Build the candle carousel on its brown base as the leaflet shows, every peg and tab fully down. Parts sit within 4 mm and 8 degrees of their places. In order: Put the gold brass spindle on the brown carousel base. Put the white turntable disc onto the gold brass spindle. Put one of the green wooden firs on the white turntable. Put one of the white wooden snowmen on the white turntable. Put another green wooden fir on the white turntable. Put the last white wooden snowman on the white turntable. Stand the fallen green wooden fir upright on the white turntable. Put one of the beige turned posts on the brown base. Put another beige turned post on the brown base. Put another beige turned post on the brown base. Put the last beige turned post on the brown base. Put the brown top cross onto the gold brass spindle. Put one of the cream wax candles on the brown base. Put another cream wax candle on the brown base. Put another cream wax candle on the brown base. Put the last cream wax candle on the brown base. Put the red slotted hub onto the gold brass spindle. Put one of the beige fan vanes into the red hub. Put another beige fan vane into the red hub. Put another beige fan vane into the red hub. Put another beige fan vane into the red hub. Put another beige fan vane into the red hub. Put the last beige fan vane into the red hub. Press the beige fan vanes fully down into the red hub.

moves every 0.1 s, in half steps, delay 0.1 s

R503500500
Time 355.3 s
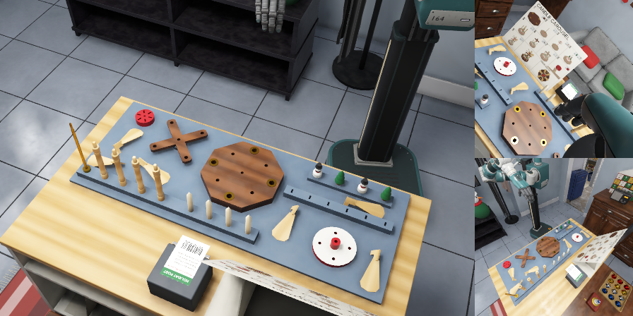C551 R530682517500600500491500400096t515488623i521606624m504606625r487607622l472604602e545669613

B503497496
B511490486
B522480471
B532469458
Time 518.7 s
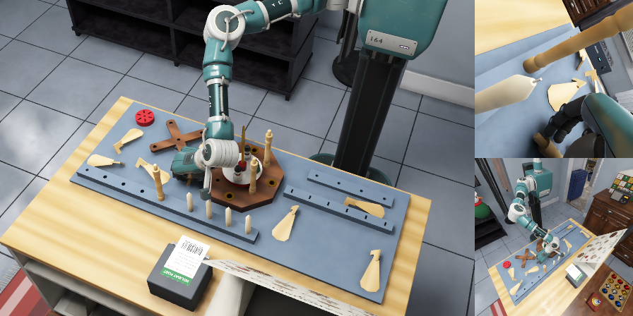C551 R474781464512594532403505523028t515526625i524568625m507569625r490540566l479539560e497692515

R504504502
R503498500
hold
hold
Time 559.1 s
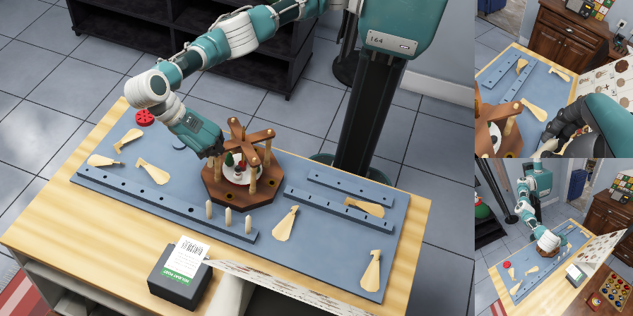C551 R489719440510598519591499459005t515537624i524558625m506556625r491541557l478541551e504688503

R573472529502442499500
R591482534500436497500r500502500
R604494537500432497500
R605500538502432499500
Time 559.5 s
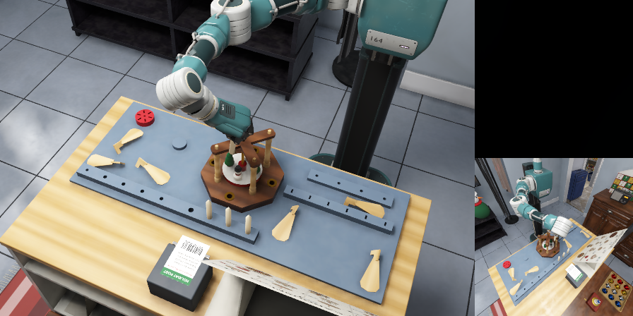C551 R505714446501598521600499502005t515537624i524558625m506556625r490542556l478542551e502679507

R598514536502432499500
R587526530500430497500
R569544524502430496500
R554560519503430497500e520496472
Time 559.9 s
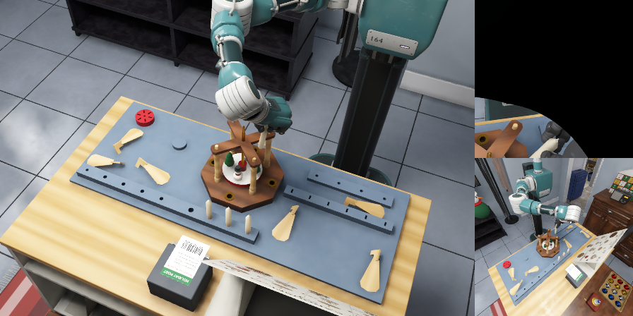C551 R523718453491598518586498551005t515537624i524558625m506556625r490543556l478542551e502675508

R535580512503432497500e525494468
R519594507502432499500e529490464
R508602503502432499500e531498462
R504602502502434499500e526522463
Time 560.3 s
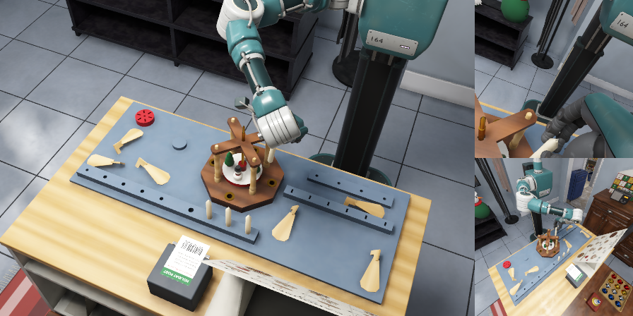C551 R529736455484598513551497586005t515537624i524558625m506556625r490543556l478542551e507673501

R501590502502450499500e517534474
R501570502500470500500e511532482
R501540502500486500500
hold
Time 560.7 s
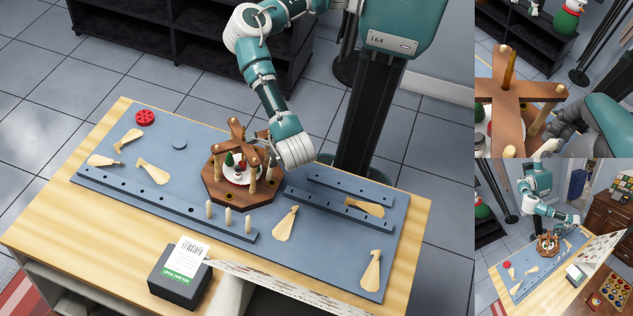C551 R529753455482598508522496597005t515537624i524558625m506556625r490543556l478542551e511678496

hold
Rt501513496i498491497m500494498r500500499
R504498502
R513504502
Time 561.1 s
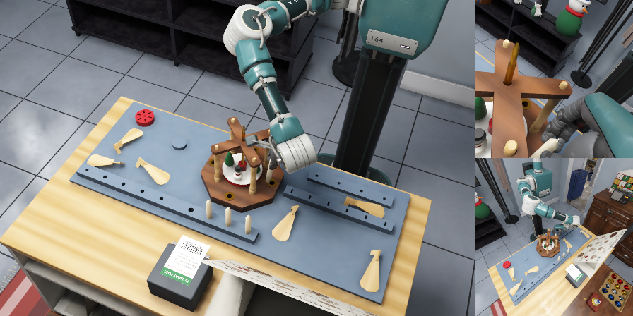C551 R529754455482598508521496598005t515537624i524558625m506556625r490543556l478542551e511679495

R522512504
R520510504
R511504504
hold
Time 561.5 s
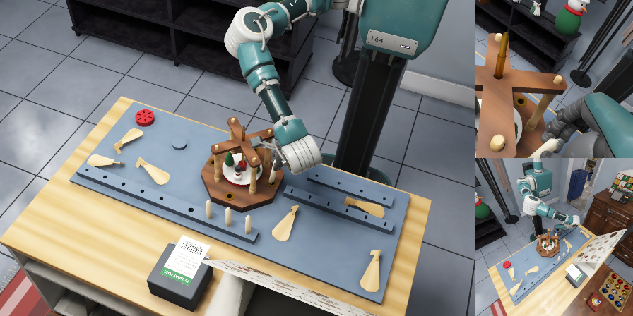C551 R532756456482598508521496598005t515537624i524558626m506555626r490543556l478542551e512680495

hold
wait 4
R504502502
R504504502
R504504502
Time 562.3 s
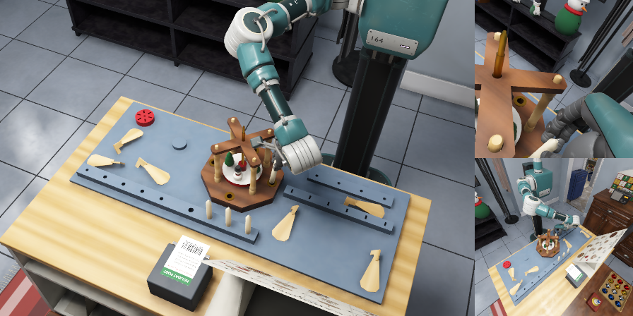C551 R532756456482598508522496598005t515537624i524558626m506555626r490543556l478542551e511680495

R503504503
R503504503
R503502503
R504502502
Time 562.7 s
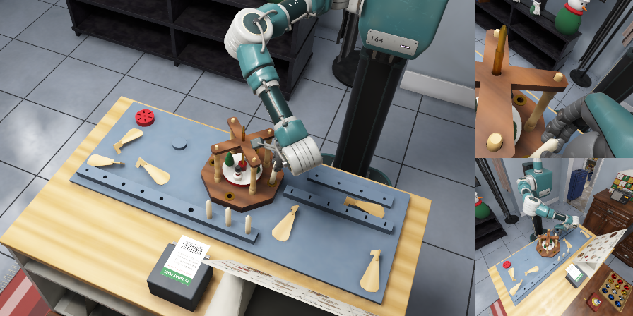C551 R532757456482598508521496598005t515537624i524558626m506555626r490543556l478542551e511681495

R503504500
R501506502497500500500
R498508504495500497500
R498508507495500494500
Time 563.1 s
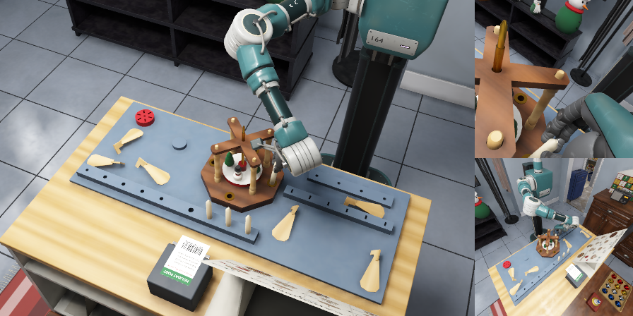C551 R532759456482598507522497598005t515537624i524558626m506556626r490543556l478542551e511682495

R498510504
R501510502499500498500
R503510500
R504508502
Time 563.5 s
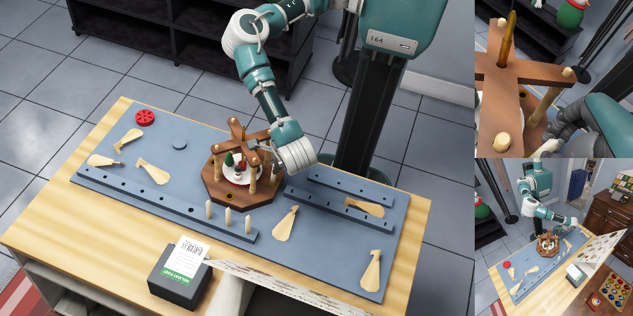C551 R532761457485599505522498598005t515537624i524558626m506555626r490543556l478542551e510683497

R504508502
R501498502
hold
hold
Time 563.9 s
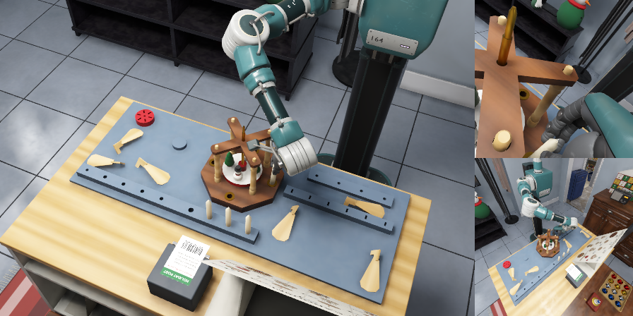C551 R532761457485599505521498598005t516537624i524558626m506555626r490543556l478542551e510683496

hold
R504498502
hold
R504500502
R504504502
R504508502
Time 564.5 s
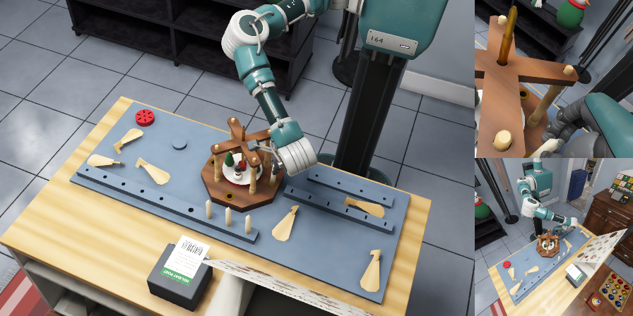C551 R532762457485599505522498598005t516537624i524558626m506555626r490543556l478542551e510683497

R503512500
R503498500
hold
Ri498490496m500496498
